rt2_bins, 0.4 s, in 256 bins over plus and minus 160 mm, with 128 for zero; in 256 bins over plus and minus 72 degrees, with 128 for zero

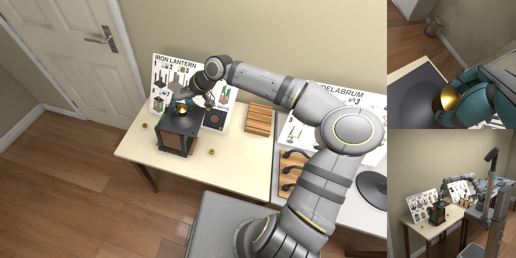R 391 329 257, -1 0 -100, -9 100 1, 23, tips 13 21 104, 21 57 106, 5 56 105. Base. Head 16 56. Camera 8 179 748, 54 15 -83, 28 -96 0

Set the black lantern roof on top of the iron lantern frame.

0 131 146 119 129 128 127 231 128 128 128 128 128 128 128 128 127 128 128 128 128 128
